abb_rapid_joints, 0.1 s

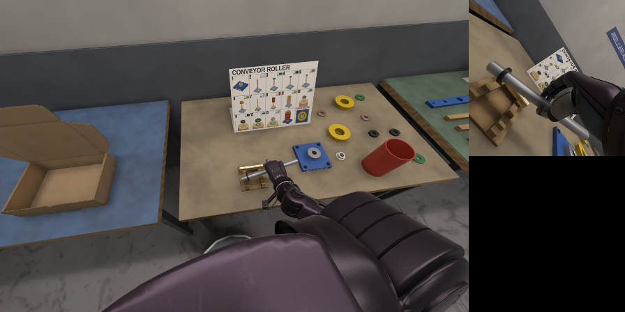R joints -32 44 -17 127 -40 -47 67, 347 -258 104, 44 -22 -87, 89 2 45, 14, tips 13 24 105, 19 51 106, 5 51 105, -8 35 47, -18 35 43. Torso joints 767. Base. Camera 114 -28 693, 49 -19 -85, -36 -93 0
MoveAbsJ [-32.4,44.2,-16.6,127.0,-40.3,-46.8,67.0], vmax, fine, tool0;
g_MoveTo 14.3;
Set_thumb [13.1,24.0,104.5];
Set_index [19.4,50.9,105.5];
Set_middle [5.0,50.9,105.0];
Set_ring [-8.2,35.3,47.2];
Set_little [-18.4,35.3,42.5];
Set_torso [767.0];
Set_base [0.0,0.0,0.0];

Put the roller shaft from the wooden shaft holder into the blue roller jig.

MoveAbsJ [-37.2,49.2,-11.7,126.7,-46.2,-42.6,68.5], vmax, fine, tool0;
g_MoveTo 0.0;
Set_thumb [15.7,48.1,95.5];
Set_index [17.7,39.1,101.2];
Set_middle [4.5,42.1,101.0];
Set_ring [-8.3,34.7,47.6];
Set_little [-18.0,34.6,42.8];
Set_base [0.0,-0.2,0.0];
